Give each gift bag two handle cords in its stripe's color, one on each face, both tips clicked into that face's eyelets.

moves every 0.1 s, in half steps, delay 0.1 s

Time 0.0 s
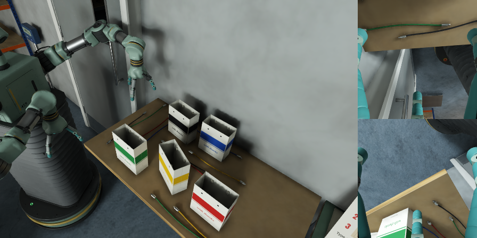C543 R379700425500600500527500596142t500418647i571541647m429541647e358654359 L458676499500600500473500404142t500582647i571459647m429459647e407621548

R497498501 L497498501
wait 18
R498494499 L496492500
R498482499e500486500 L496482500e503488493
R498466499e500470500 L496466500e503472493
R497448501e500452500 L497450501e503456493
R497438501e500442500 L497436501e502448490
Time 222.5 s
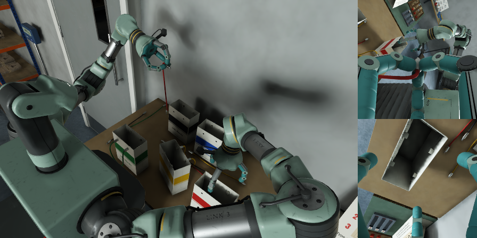C543 R548669365500600500564500577122t500431646i560534646m440535646e562594298 L496606440572534440532406485007t500512632i510495632m490495632e414641458

hold
hold
R499506497
R499516497
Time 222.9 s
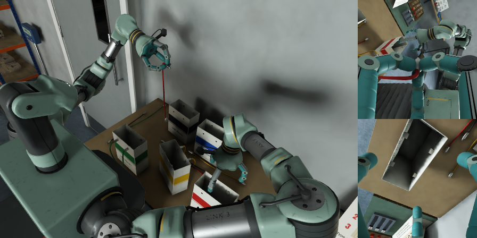C543 R548669365500600500564500577122t500431646i560534646m440535646e562594298 L496606440572534439532406485007t500511632i510495632m490495632e414641458

R501532496
R501546496
R502552494
R502556494
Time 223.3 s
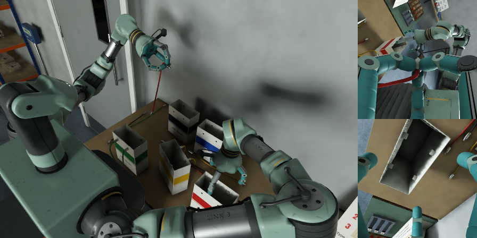C543 R548674365500600500564500577122t500431646i560534646m440535646e563596298 L496606440572534440532406485007t500511632i510495632m490495632e414641458

R501560496
R499570497t500505500i495498500m504498500
R498580499t500506500m505497500
R498582499i495497500m505497500e515562521
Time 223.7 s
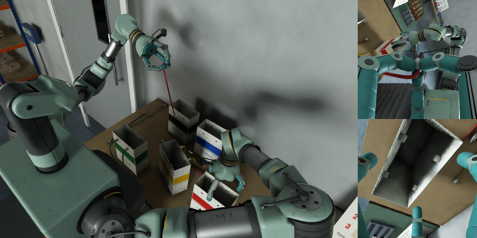C543 R549684365500600500564500577120t500432646i559534646m441534646e565602300 L496606440572534440532406485007t500511632i510495632m490495632e414641458

R498570499i495497500m505497500e514556514
R498552499i495497500m505497500
R499528497t500502500i495497500m505497500
R497512497t500503500i495497500m505497500
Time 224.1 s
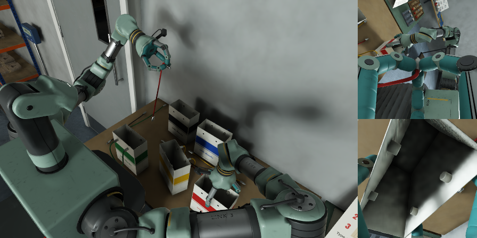C543 R549698365500600500563500577107t500437646i552530646m447530646e567611302 L496606440572534440532406485007t500511632i510495632m490495632e414641458

Rt500504500i495497500m505497500
R496498499t500504500i495497500m505497500
Rt500499500i495497500m501500500
Ri495497500
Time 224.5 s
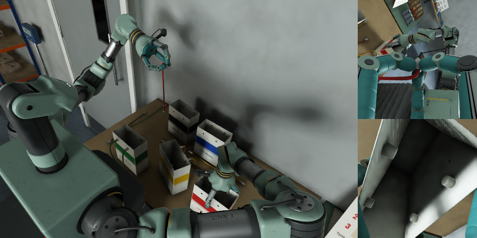C543 R548699365500600500564500577098t500439646i548528646m452528646e567612302 L496606440572534440532406485007t500511632i510495632m490495632e414641458

Ri495497500
Rt500506500i498498500m504497500
Rt500511501i495496500m509494500 Lt500483487m523513478
Rt500514500i490493499m513492499
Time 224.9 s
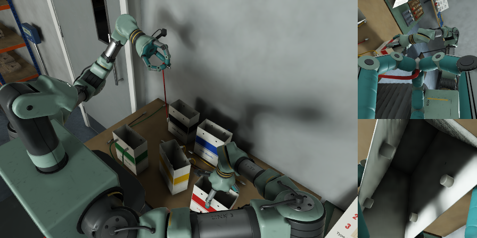C543 R549699365500600500564500577095t500438646i543526646m453528646e567612303 L496606440572534439532406485007t500511632i510495632m490495632e414641458

Rt500514500i489492499m512491499
Rt500516499i488490498m510491498
R498496499m507491499
R498492499t500513500i494491499m505492499
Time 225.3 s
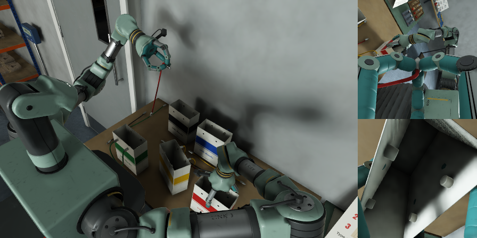C543 R548699365500600500564500577082t500443646i537524646m462525646e567612303 L496606440572534439532406485007t500511632i510495632m490495632e414641458

R498476499
R499454497t500512499i497490499m503492499
R497422497
R497394497
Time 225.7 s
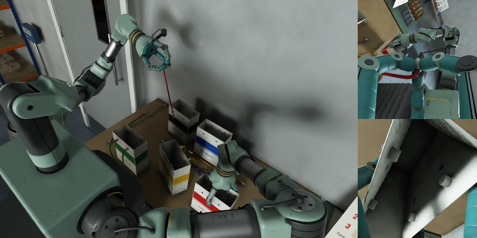C543 R549696365500600500563500577077t500445646i536522646m463523646e567610302 L496606440572534439532406485007t500511632i510495632m490495632e414641458

R498370499
R498356499
R498350499
R496348500500502500500
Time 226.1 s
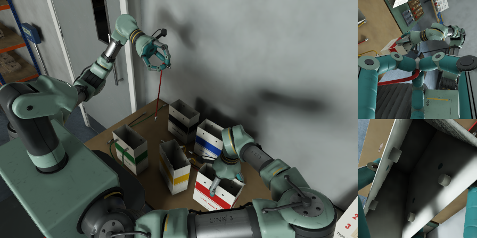C543 R549677365500600501564499577076t500447646i536521646m463521646e564600297 L496606440572534439532406485007t500511632i510495632m490495632e414641458

R492348510502508501500
R488348523504518500500
R482348545509534499500e460422529
R475352563513550499500t500511500m502494500
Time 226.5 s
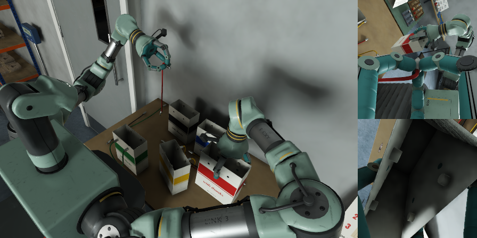C543 R548651366500600502567499574075t500447646i536520646m463521646e559588295 L496606440572534439532406485007t500511632i510494632m490495632e414641458

R469366582520564499500
R465390594523572501500
R464424600525576503500
R464454600525576508500
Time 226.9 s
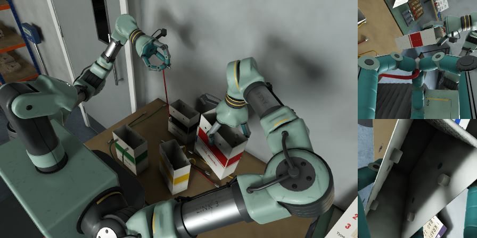C543 R544627379503599511588492547074t500448646i536520646m463521646e552576303 L496606440572534439532406485007t500511632i510494632m490495632e414641458

R464478600526576510500
R464490600528576511500
R464496600529576514500
R463498597530574516500
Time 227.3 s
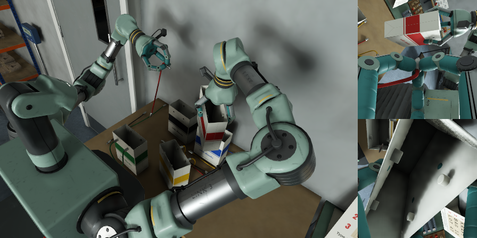C543 R538622398506597524600493503074t500448647i536520646m463520646e549574315 L496606441572534440532406485007t500511632i510494632m490495632e414641458

R463498597530574521500
R464496595530570523500
R463492591528562522500
R458486582523552518500e469500565
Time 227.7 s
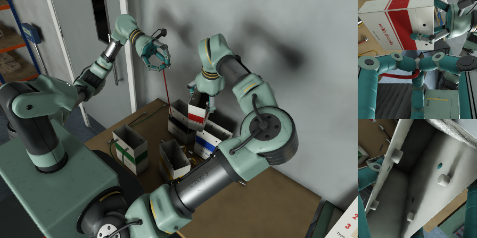C543 R532621416509592537591507460074t500448647i536520646m463520646e546575326 L496606440572534440532406485007t500511632i510494632m490495632e414641458

R453474569518536514500e461490560
R449466557511522509500
R453462542 Lm524512477
R460466529
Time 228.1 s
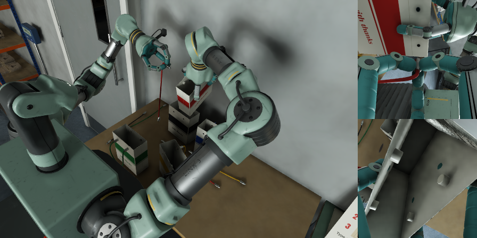C543 R525618430511589545577521440074t500448647i536520646m463520646e540574336 L496606441572534439532406485007t500511632i510494632m490495632e414641458

R474476517
R486486507
R496492500
hold
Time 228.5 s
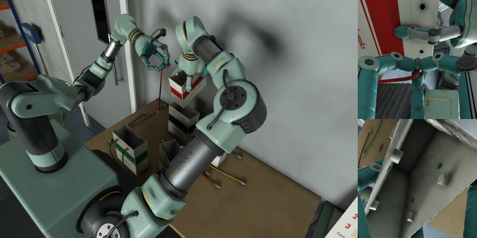C543 R519614434511588545576522439074t500448647i536520646m463520646e535571341 L495606441572534439532406485007t500511632i510494632m490495632e414641458

hold
hold
hold
hold
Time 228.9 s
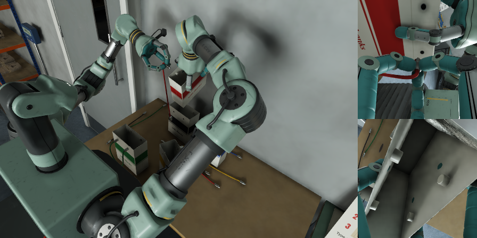C543 R519614435511588545576522439074t500448647i536520646m463520646e535571341 L496606441572534439532406485007t500511632i510494632m490495632e414641458

hold
R502498494
Ri497493499m501495499
hold
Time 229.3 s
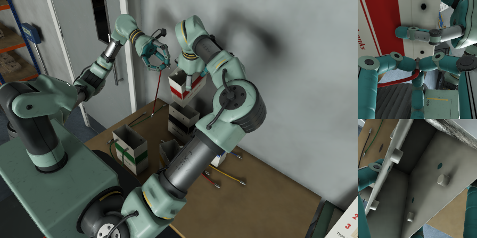C543 R519614435511588545576522439074t500448647i536520646m463520646e535571341 L496606441572534439532406485007t500511632i510494632m490495632e414641458

hold
hold
hold
hold
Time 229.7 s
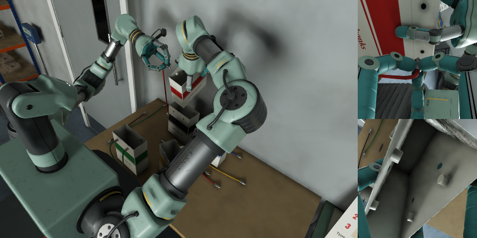C543 R519614434511588545576522439074t500448647i536520646m463520646e535571341 L496606441572534439532406485007t500511632i510494632m490495632e414641458

hold
hold
hold
hold
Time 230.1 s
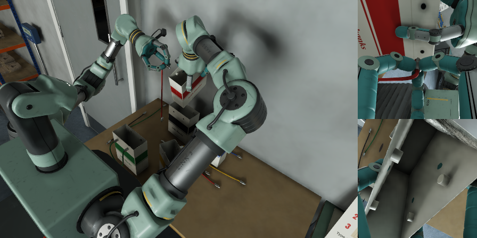C543 R519614434511588545576522439074t500448647i536520646m463520646e535571341 L496606441572534439532406485007t500511632i510494632m490495632e414641458

hold
hold
hold
hold
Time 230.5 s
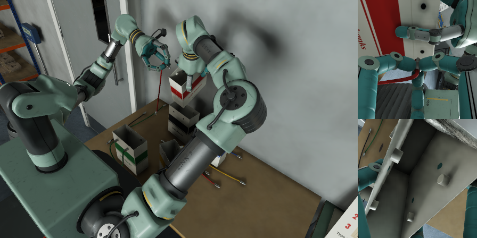C543 R519614434511588545576522439074t500448647i536520646m463520646e535571341 L496606441572534439532406485007t500511632i510494632m490495632e414641458

hold
hold
hold
hold
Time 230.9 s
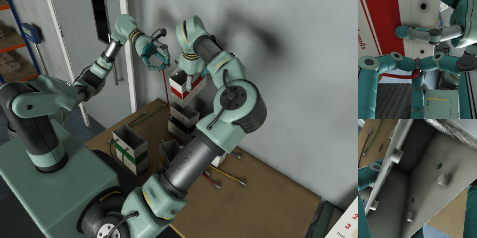C543 R519614434511588545576522439074t500448647i536520646m463520646e535571341 L496606441572534439532406485007t500511632i510494632m490495632e414641458

L501498492
L504498489499498497500
L509500482496496494500
L513500477493494491500
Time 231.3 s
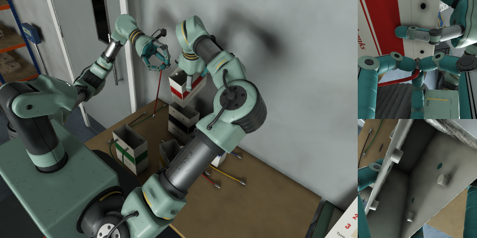C543 R519614434511588545576522439074t500448647i536520646m463520646e535571341 L496606440572534440532406485007t500511632i510494632m490495632e414641458

L514502476494494489500
L511500478495496491500
L509500482498498495500
L508498486
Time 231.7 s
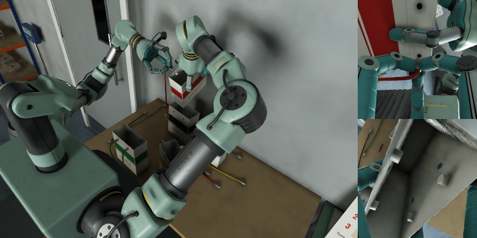C543 R519614434511588545576522439074t500448647i536520646m463520646e535571341 L498607437576528441527404489007t500511632i510494632m490495632e416647456

L509500489
L508500490
hold
hold
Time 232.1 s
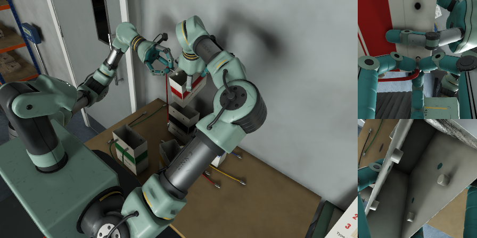C543 R519614434511588545576522439074t500448647i536520646m463520646e535571341 L500607436576527441526404490007t500511632i510494632m490495632e417648456

hold
hold
R498496495500502500500 L502498494
L506498491
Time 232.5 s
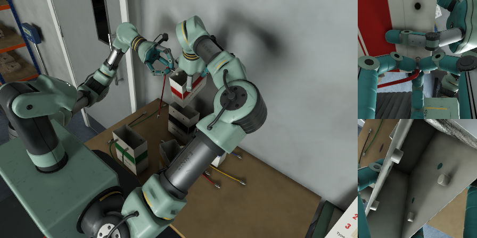C543 R519614434511588545576522439074t500449647i536520646m463521646e535571341 L500607435576527441526404490007t500511632i510494632m490495632e417648456

R499498493501506503500 L510500487
R499498493501506503500 L513502484
R499500493500508504500 L517502483
R497498492501508503500t500516498i490490497m505489499 L521504480
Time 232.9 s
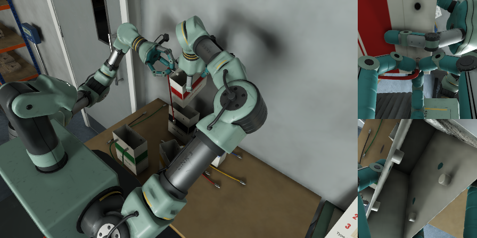C543 R520614434511588545574523437074t500450647i537520646m464522646e535571340 L501607434576527441526404490007t500511632i510494632m490495632e418648456

R497498492500510504500 L521504480
R494496493501508503500t500513498i489489497m504486499 L522504478
R493496495501508503500t500511498 L521504480
R491496496 L521504480
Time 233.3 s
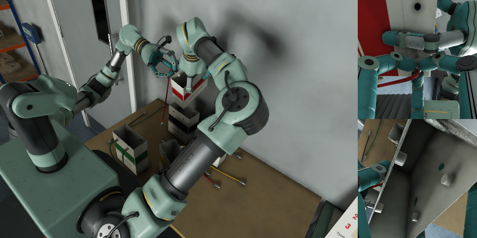C543 R520615433511589545571524434073t500453646i536522646m465525646e536572340 L503608433576527441526404490007t500511632i510494632m490495632e420649455

Rt500511498m504484498
Rt500509499i487491496m511488497 L516504483i478513479m523513478
hold
hold
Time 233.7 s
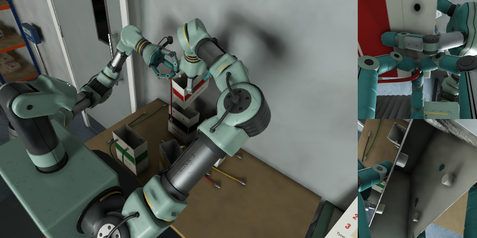C543 R521615432511588545570525433072t500454646i536523646m465526646e536572339 L505608432576527441526404490007t500511632i510494632m490494632e421649455

hold
hold
R489494500i493490498m505485498
hold
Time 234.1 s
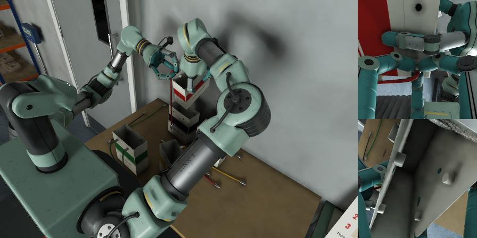C543 R521615432511588545570525433068t500455646i531523644m470529646e537572339 L505608431576527441526404490007t500511631i510494632m490494632e421649455

hold
hold
L512502487
Ri495490499m504483498 L512502486
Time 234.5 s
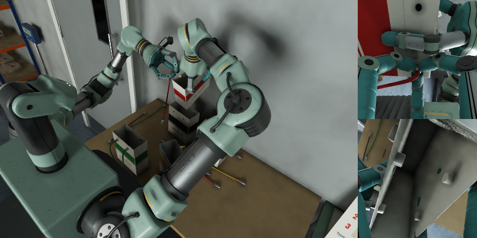C543 R521615432511588545570526433068t500454646i531523644m470529646e537572339 L505608431576527441526404490007t500511631i510494632m490494632e421649455

L515504484
Ri493490498m506486498 L516504483
hold
hold
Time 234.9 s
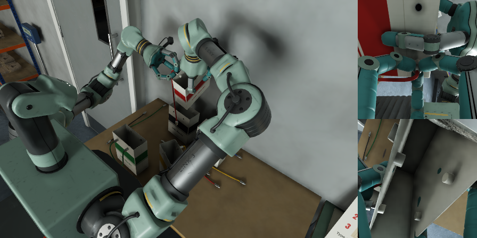C543 R521615432511588545570526433068t500455646i531523645m470529646e537572339 L505608431576527441526404490007t500511631i510494632m490494632e421649454

L512502487
L506500491
R486494503498502499500 L498498499
R486494503499500497500 L490496504
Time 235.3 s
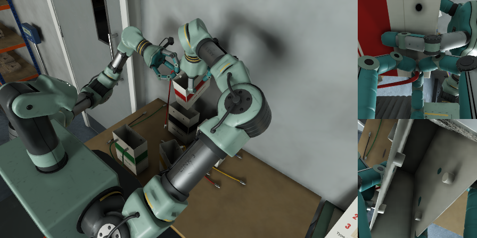C543 R521615432511588546570526434068t500455646i531523644m471529645e537572339 L505608431576527441526404490007t500511632i510494632m490494632e421649454

R488494502499498497500 L484494509
R491494501500498496500 L480492511
R496494499499498497500i495493499m505489499 L483492510
Ri497494499m505492499 L487494506
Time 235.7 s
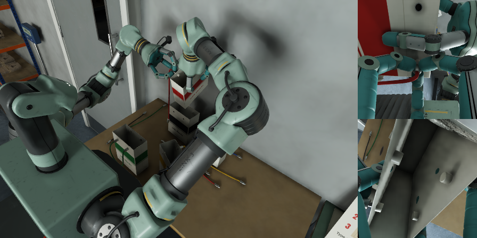C543 R519614433511588545571525434065t500452646i529521644m471525645e536572340 L503608433576527441526404490007t500511632i510495632m490495632e419649455

Rm503495499 L493496501
Ri500494499
hold
Ri501493500
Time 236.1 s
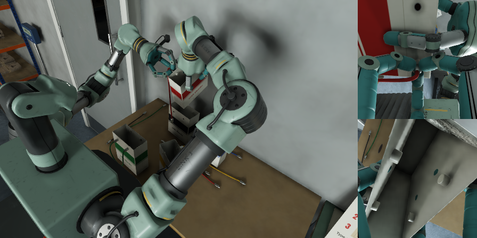C543 R519614433512589545572524434063t500450646i527520644m472522645e535571340 L502607434576527441526404490007t500511632i510495632m490495632e418648456

hold
L496496499t500484487i478512480m522512479
Ri501492500m502497500 Lt500492494i488506491m512507491
Lt500501500i499500500m501500500
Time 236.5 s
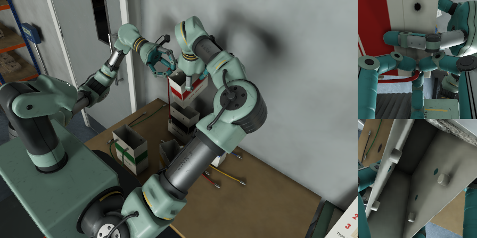C543 R519614433512589545572524434063t500450647i527520644m473522645e535571340 L502607434576527441526404490007t500511632i510495632m490495632e418648456

R501498496i502491500m502498500 Lt500502500i501499500m499499500
Lt500503500i503499500m498498500
Lt500503499i503498499m497498499
Rm499496500 Lt500508499i508496499m492496499
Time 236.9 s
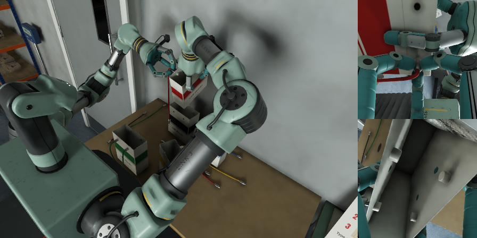C543 R519614433512589545572524434064t500450646i530519645m474524645e535571340 L502607434576527441526404490011t500514633i511494633m488494633e418648456

Ri499491498 Lt500515501i514492500m486492500
Lt500516502i514492500m486492500
Lm491494500
Lt500504500
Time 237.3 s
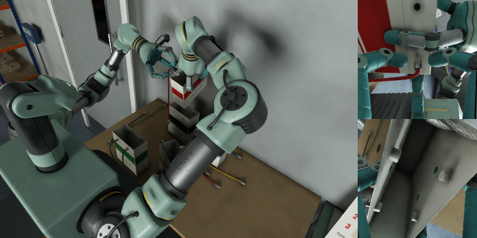C543 R519614433512589545572524435064t500450646i530518645m475524645e535571340 L501607434576527441526404490038t500528633i523487632m477487633e418648456

Rm498494500
Lt500500499
L499496497
L496496499
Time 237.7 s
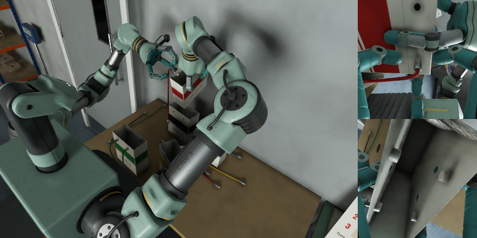C543 R519614433512589545572524435063t500450646i530518644m474523645e535571340 L501607434576527441526404490048t500532633i528484632m473484632e418648456

L487496506
L476496516499498502500e490494504
L464506524497496512500e475492507
R499496497501498498500 L461524527494492526500
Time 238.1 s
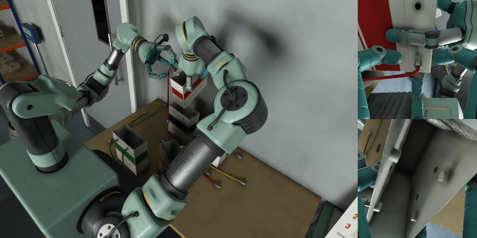C543 R519614433512589545572524435063t500450646i530518644m474523645e535571340 L500607436576527441526404490048t500532633i528484632m473484632e416648456

R498496499501494498500 L461554523490484541500
R500494500501492498500 L463584517486476557500
R500494500501492498500 L468606511483466569500
R500494500501494498500 L471618508483460575500
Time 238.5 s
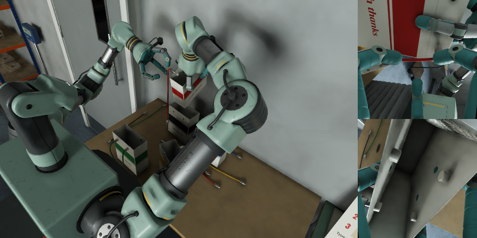C543 R519614434511588545574523436063t500450646i530518644m474523645e535571340 L493615441574539445546411498048t500532633i528484632m473484632e409647458

R499496497501496498500 L478622502485454574500e469504503
L487628495488450573500i499500500e487510499
L497628486490446567500t500499500m501501500
L504628480494442564500t500494499i492504497m508505497
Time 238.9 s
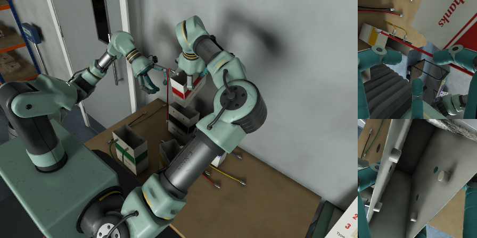C543 R519614434511588546576522439063t500451646i530518644m474523645e535571341 L489638442563565458577440522048t500532633i528484632m473484632e402648458

L506612479498446553500t500496500i497502500m503502500
L505592483500454543500t500496498i494504497m506504497
L503560486500468526500t500500501i501499502m499499502
L501534492500482515500t500500501
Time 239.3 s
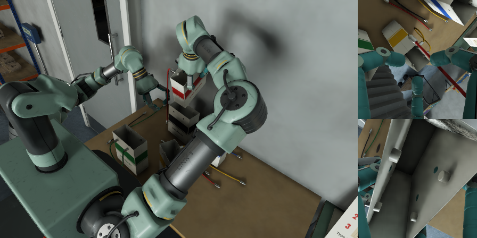C543 R519614434511588546576522439063t500450646i530518644m474523645e535571341 L489659440549583474581468549038t500528632i523487631m477487631e403651458

R499498497 L500512494500492506500
hold
Rm498494500 Lm499500500
hold
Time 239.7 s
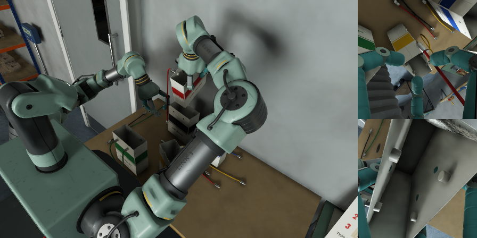C543 R519614434511588546576522439063t500450646i530518644m474523645e535571341 L489664440545587478578473556039t500528633i524486633m476486633e404651457

hold
hold
L504502495502500501500
L509510495
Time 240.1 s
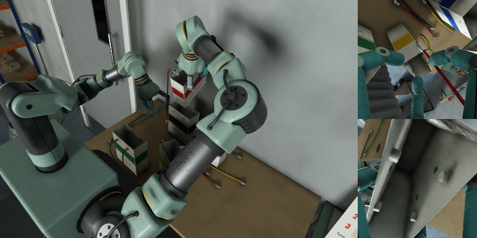C543 R519614434511588546576522439063t500450646i530518644m474523645e535571341 L489664440545587478578473556040t500528633i524486633m476486633e404651457

L517522490503500503500
L524532488t500495500i496502500m504502500
L529538486503500503500i496503500m505502500
L531540487502500505500t500495500i496503500m505502500
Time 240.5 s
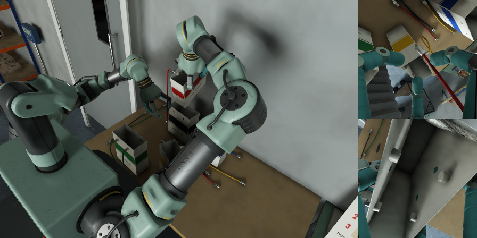C543 R519614434511588546576522439063t500450646i530518644m474523645e535571341 L492667439544587479579474556038t500527633i523486633m476487633e406653457

L529538486t500497500i496503500m505503500
R500496496 L524532488503498503500t500497500i495503500m504503500e529522488
L515522489t500497500m504503500
L509510495t500496500i495503500m505503500
